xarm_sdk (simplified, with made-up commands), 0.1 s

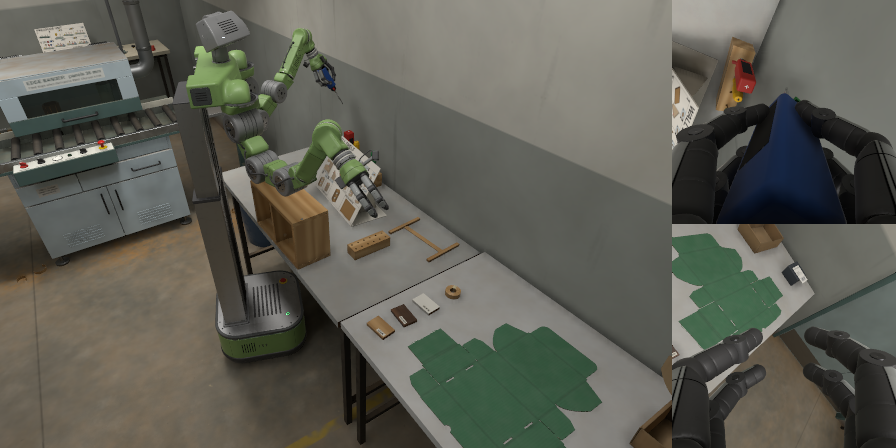R 425 -789 538, 40 -71 -57, -35 -70 63, 35, tips 19 -25 146, 18 26 147, -18 25 147, -18 -25 146. L 519 491 470, 48 -6 -88, 63 72 30, 19, tips 23 16 144, 18 -19 145, -18 -14 144, -18 16 144. Base. Camera 150 -1752 1211, 13 80 -59, 98 -19 -4
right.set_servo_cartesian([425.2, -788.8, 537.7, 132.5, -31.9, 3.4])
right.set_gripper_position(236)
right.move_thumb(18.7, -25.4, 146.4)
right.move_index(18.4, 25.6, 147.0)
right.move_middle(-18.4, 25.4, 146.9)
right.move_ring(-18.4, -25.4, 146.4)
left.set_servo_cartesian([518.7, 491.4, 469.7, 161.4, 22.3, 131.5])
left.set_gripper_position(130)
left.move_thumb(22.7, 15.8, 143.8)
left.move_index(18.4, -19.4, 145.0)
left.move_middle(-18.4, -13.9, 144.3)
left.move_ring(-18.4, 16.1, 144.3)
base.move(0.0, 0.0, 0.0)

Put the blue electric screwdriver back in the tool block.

right.set_servo_cartesian([425.0, -789.1, 537.5, 132.4, -31.9, 3.5])
left.set_servo_cartesian([523.1, 481.0, 468.7, 160.2, 21.6, 129.3])
left.set_gripper_position(30)
left.move_thumb(18.5, -15.1, 124.9)
left.move_index(16.4, 27.6, 113.0)
left.move_middle(-20.4, 28.1, 112.3)
left.move_ring(-20.4, -27.9, 113.3)
base.move(0.1, 0.0, 0.0)
